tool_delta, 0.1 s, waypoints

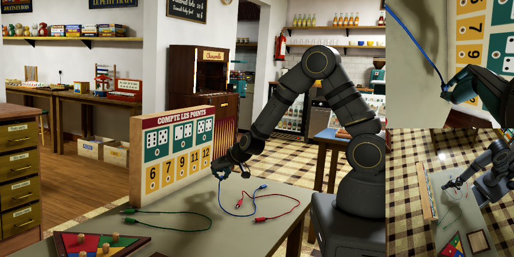R 118 404 1188, 15 79 60, -97 0 24, 2, tips 13 27 104, 13 47 105, 6 37 53. Base. Camera 457, 1 19 98, 100 -4 0

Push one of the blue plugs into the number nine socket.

R497521491483501478498t502514496i502487495m500500501 B500500500
